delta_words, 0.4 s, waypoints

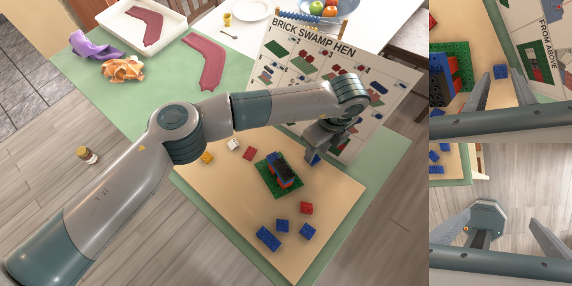R 152 405 -212, 0 100 0, 57 0 -82, 128. L 204 654 308, 0 100 0, 86 0 51, 45. Camera 1532, -13 86 49, 99 15 0

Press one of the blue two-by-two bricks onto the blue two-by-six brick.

R right 0 L right 1 down 12 tipaway 0
